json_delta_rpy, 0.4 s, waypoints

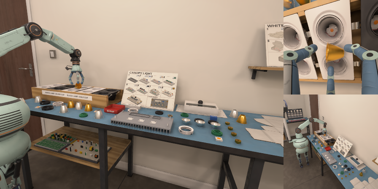R -126 -600 949, -15 16 -98, 75 -62 -22, 72, tips 0 -44 147, 38 22 146, -38 22 146. Base. Camera -1078 423 1150, 32 -92 -22, -94 -33 3

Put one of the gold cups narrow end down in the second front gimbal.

{"arm": {"position": {"x": -11.6, "y": 2.3, "z": 0.8}, "rotation": {"roll": -4.2, "pitch": -23.8, "yaw": -10.0}, "thumb": {"thumb_x": 0.0, "thumb_y": 0.8, "thumb_z": -0.1}, "index": {"index_x": -0.3, "index_y": -0.1, "index_z": -0.3}, "middle": {"middle_x": 0.3, "middle_y": 0.4, "middle_z": -0.1}}, "base": {"forward": -0.2, "left": 0.0, "turn_left": 0.0}}
